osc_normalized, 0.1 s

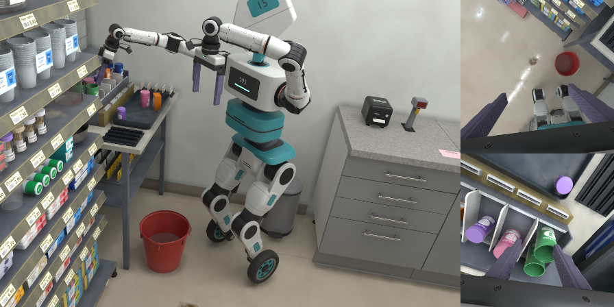R 562 -597 213, 31 -16 -94, 45 89 0, 66. L 428 107 381, 0 0 -100, 0 -100 0, 128. Base. Camera 1307 1252 952, -59 -64 -49, -78 62 12

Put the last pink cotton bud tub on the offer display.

[-0.132, -0.022, -0.045, 0.002, 0.002, -0.025, -0.03, 0.000, 0.000, 0.000, 0.000, 0.000, 0.000, -1.00, 0.000, 0.000, 0.000]
